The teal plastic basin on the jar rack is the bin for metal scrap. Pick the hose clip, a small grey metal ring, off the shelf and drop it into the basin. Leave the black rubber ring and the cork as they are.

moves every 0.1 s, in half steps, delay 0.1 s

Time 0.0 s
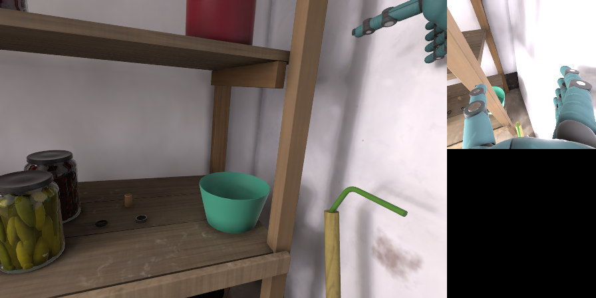C515 R581468373494532595600504505126t500424645i535574647m512574647r488574647l465574647

hold
R493506499499498499500
R480514495496496499500
R464526491491494497500
R449536487487494496500
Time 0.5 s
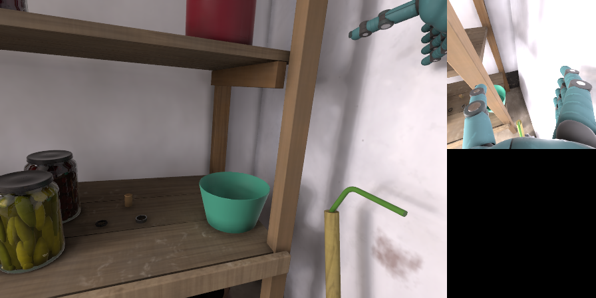C515 R578470372492534594600503507126t500424645i535574647m512574647r488574647l465574647

R456532488489494497500
R476516493
hold
R500500500499500499500
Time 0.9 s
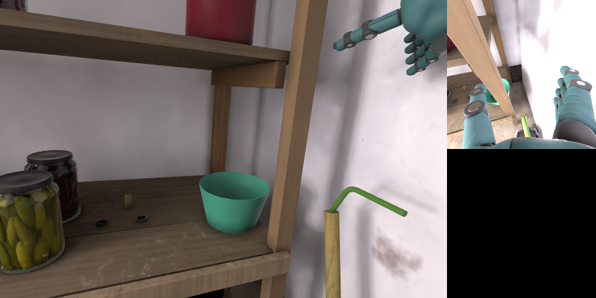C515 R571475370490539591599502510126t500424645i535574647m512574647r488574647l465574647

hold
hold
hold
Ri500506498l500506498
Ri500516492l500516492
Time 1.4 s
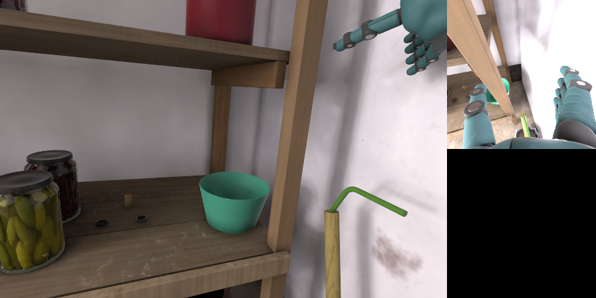C515 R572475370490540591599502510126t500424645i535574647m512574647r488574647l465574647

Ri500516491l500516491
Ri500522485l500522485
Ri500516489l500516489
Ri500512491l500512491
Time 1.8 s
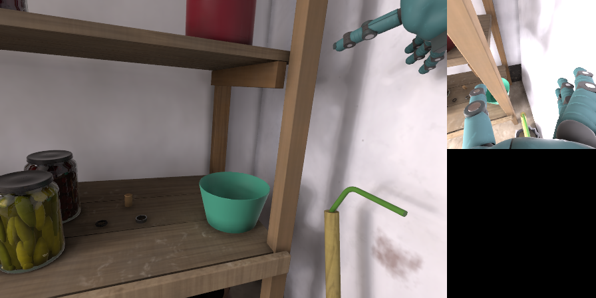C515 R572475370490540591599502510126t500424644i535595635m512574647r488574647l465595635

hold
Ri500501499l500501499
R491506497t500502500m500498500r500498500
R462526491491494497500t500506500m500495500r500495500
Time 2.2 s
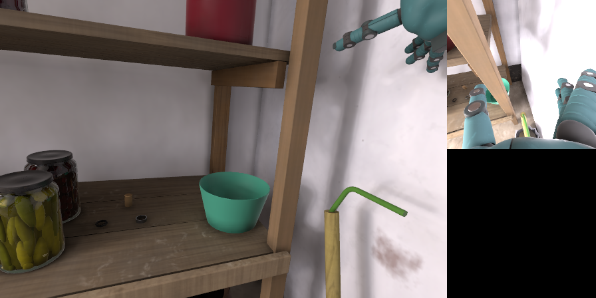C515 R572475370490540591599502510126t500424644i535601631m512574647r488574647l465601631

R429550484486490495500t500509500m500492500r500492500
R412562479482488493500t500510500m500490500r500490500
R409564479482488493500t500510499m500490499r500490499
R411562480482488493500t500508499m500489499r500489499
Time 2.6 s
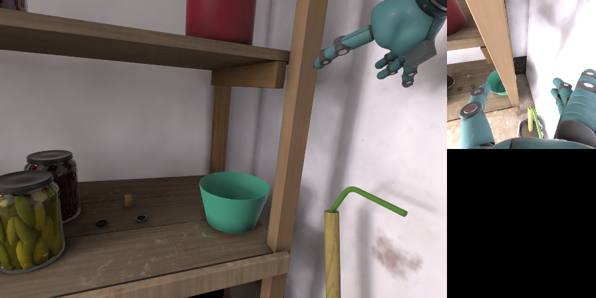C515 R558485367486549586599499516112t500433645i535601631m512563647r488563647l465601631

R409562482483490492500t500507500m500489500r500489500
R411562483484490490500t500506500m500489500r500489500
R409564487486488492500t500507500m500489500r500489500
R412564490487488493500t500508499m500489495r500489495
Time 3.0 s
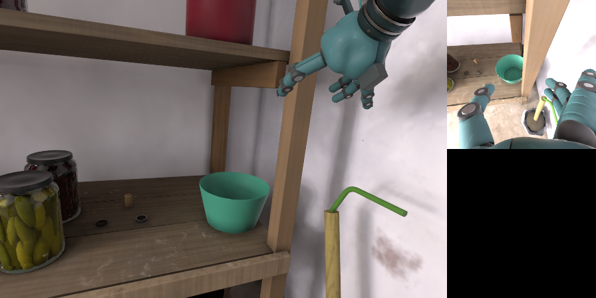C515 R539498363483559579597496524091t500441645i535601631m512550647r488550647l465601631

R409566493487490493500t500509500m500489491r500489491
R409566499490490493500t500509499m500489487r500489487
R408568506490488493500t500510497m500490488r500490488
R411568511493488493500t500511493m500496493r500496493
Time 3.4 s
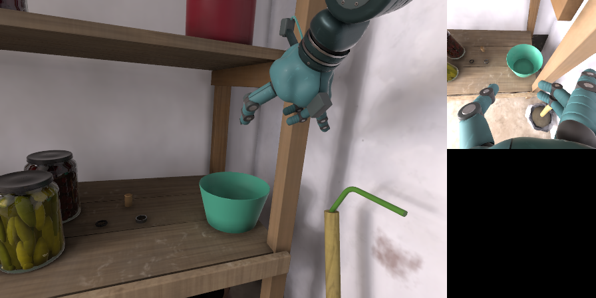C515 R520512362481566572595493532068t500449645i535601631m512535636r488535636l465601631

R414566517493488493500t500511491m500496497r500496497
R416568524493486493500t500510488m500497499r500497499
R417568531494486494500t500509488
R419568535496486496500t500508493m500499500r500499500
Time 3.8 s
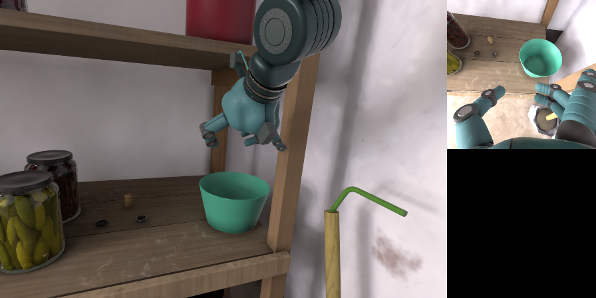C515 R505524365478571567592491539050t500461637i535601631m512530631r488530631l465601631

R421566538499486496500t500503502i500500499m500496499r500496499l500500499
R424568544499486496500t500496503i500502498m500499500r500499500l500502498
R423570545499486496500t500499499i500502498l500502498
R426568548500486497500t500502497
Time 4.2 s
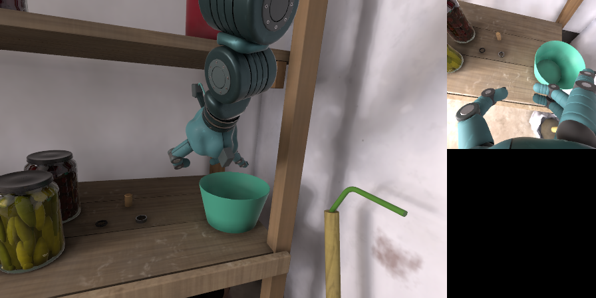C515 R487540374474573563586488549043t500466631i535599632m512527630r488527630l465599632

R427568549501486499500t500501499m500499500r500499500
R430568552501486499500t500506498i500501499m500495498r500495498l500501499
R432570553503484497500t500500499i500503497m500501500r500501500l500503497
R433570555504484499500t500502499m500501500r500501500
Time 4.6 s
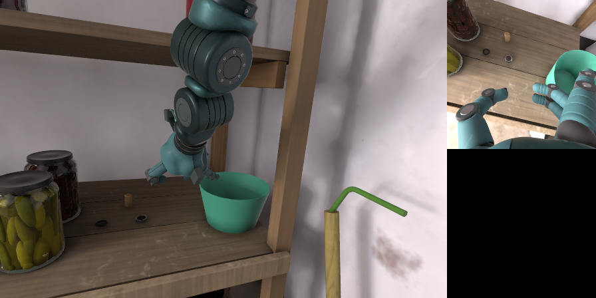C515 R472554385470574561581486557038t500469629i535599632m512525630r488525630l465599632

R436570558506484500500m500503501r500503501
R439572560506484500500
R442574560507484501500
R444574560509484503500
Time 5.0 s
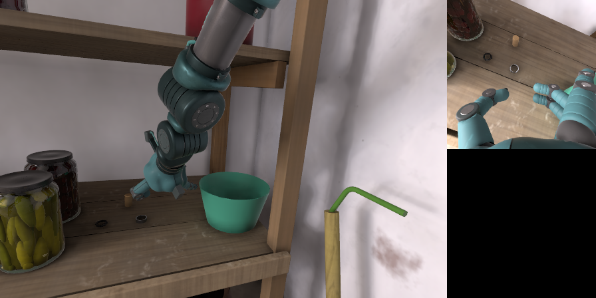C515 R458569396464572559574483565040t500469629i535599632m512528630r488528630l465599632

R449574559509484503500
R453570557509486503500
R458564552510486504500
R468552542509488506500
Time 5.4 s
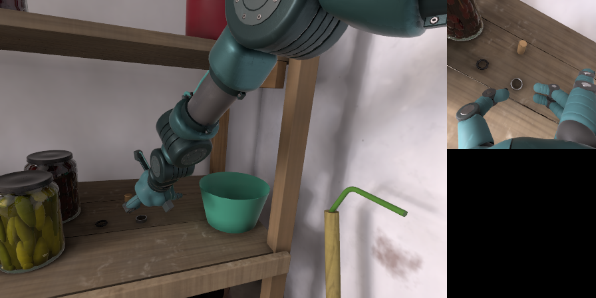C515 R448583408457569559567480572040t500470628i535599632m512528630r488528630l465599632

R478542531507492504500
R485528521506494503500
R490522516506496503500
R495512511503496503500
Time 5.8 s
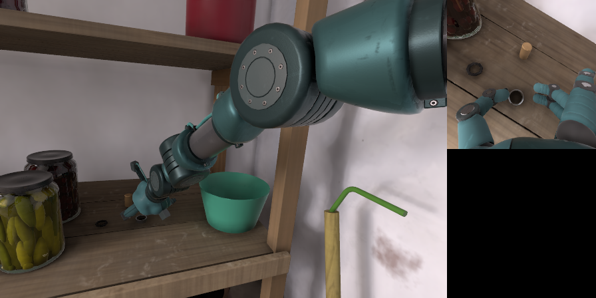C515 R443591413453566559563478575040t500470628i535599632m512528630r488528630l465599632

R494508506
hold
hold
hold
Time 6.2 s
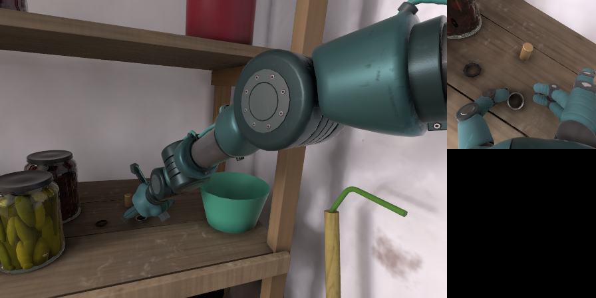C515 R442593415451564559562478576040t500470628i535599632m512528630r488528630l465599632

hold
R501502499
R503504494
R503506491
R504506490
R503510491
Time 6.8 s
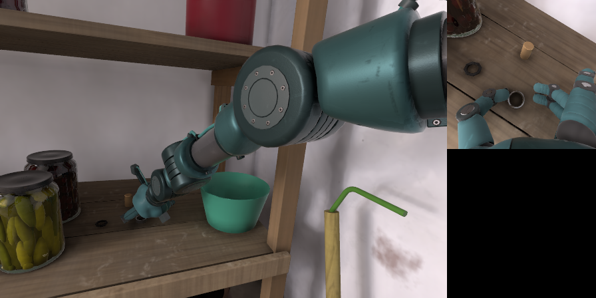C515 R442593414451564559562478575040t500470628i535599632m512528630r488528630l465599632

R501510496
R500512497
R500512500
R501514499
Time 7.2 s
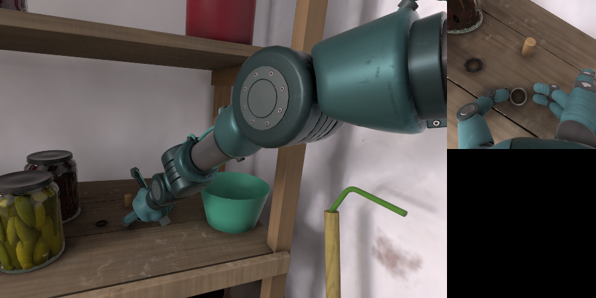C515 R443595413451564559562478575040t500470628i535599632m512528630r488528630l465599632

R500512500
R500510500
R500514500
R500500500
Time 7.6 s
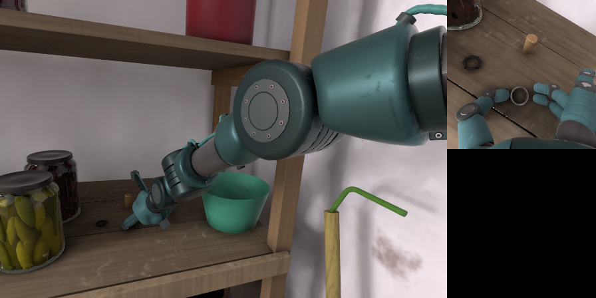C515 R443597413451564559562478575040t500470628i535599632m512528630r488528630l465599632

hold
hold
hold
R500500500
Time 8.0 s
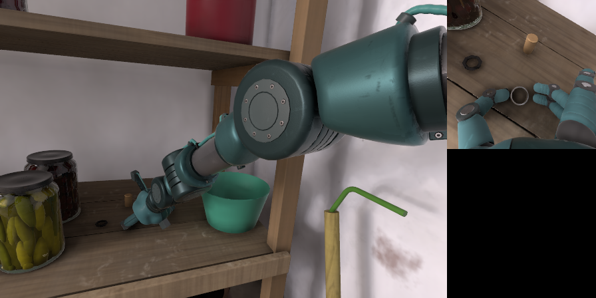C515 R443597412451565559562478576040t500470628i535599632m512528630r488528630l465599632

hold
Rt500505500m500497500r500497500
R500504500t500508500m500493500r500493500
R500506500t500511500m500490500r500490500
Rt500511500m500489500r500489500
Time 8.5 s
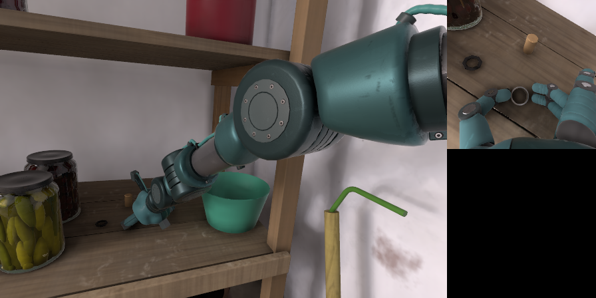C515 R443597412451564559562478576032t500474628i535599632m512524630r488524630l465599632

R501506501m500495500r500495500
Rt500495500m500495500r500501500
R503506500t500497499m500500499r500497499
Rt500499498i500502499m500499499r500495498l500502499
